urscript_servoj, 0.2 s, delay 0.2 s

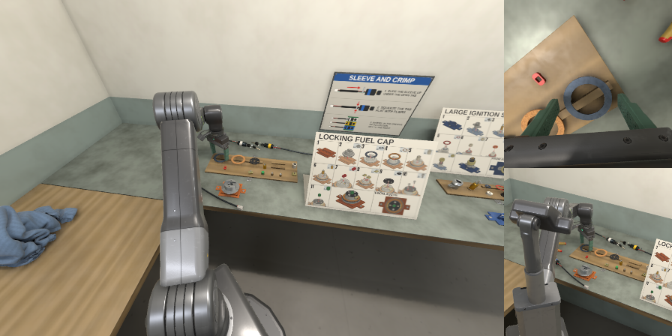R joints 27 61 48 0 71 48, 634 -365 38, -1 0 -100, 96 27 -1, 86. Torso joints 395. Camera -99 -50 643, 61 -43 -67, -58 -82 0
servoj([0.4684, 1.0642, 0.8388, -0.0052, 1.2410, 0.8299])
rq_move(57)
set_torso([0.395])

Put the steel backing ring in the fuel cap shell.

servoj([0.4699, 1.0747, 0.8431, -0.0053, 1.2258, 0.8281])
